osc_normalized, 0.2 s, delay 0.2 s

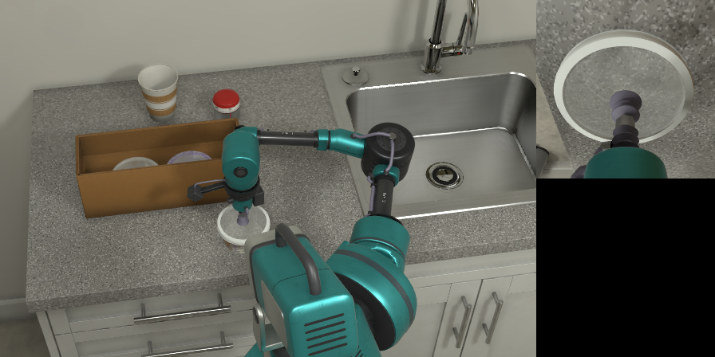R 392 -274 47, 0 0 -100, 86 -52 0, 40. Camera -336 626 1427, 40 -55 -73, -81 -59 0

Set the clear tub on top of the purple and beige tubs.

[0.000, 0.000, 0.000, 0.000, 0.000, 0.000, 1.00]
